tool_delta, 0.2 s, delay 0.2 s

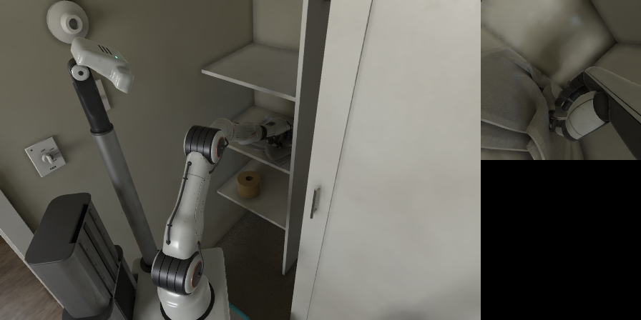R 166 902 1225, 42 88 23, 61 -46 64, 33, tips 21 39 177, 30 93 178, 6 93 178, -18 94 172, -40 97 155. Camera 1798, -3 64 77, 100 4 0

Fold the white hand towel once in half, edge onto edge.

R501504503502501500501t500500500r500500500l500500500
